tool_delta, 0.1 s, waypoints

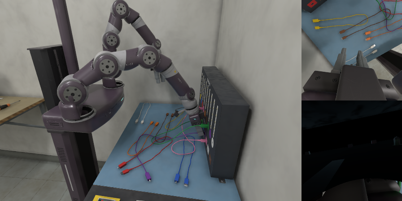R 247 500 732, 37 93 -6, -17 0 -99, 26. L 55 306 1027, 15 97 -19, -79 0 -61, 30. Base. Camera 562, -1 40 92, 100 3 0

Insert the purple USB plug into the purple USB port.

R498500499500500500499 L501500501 B499500500
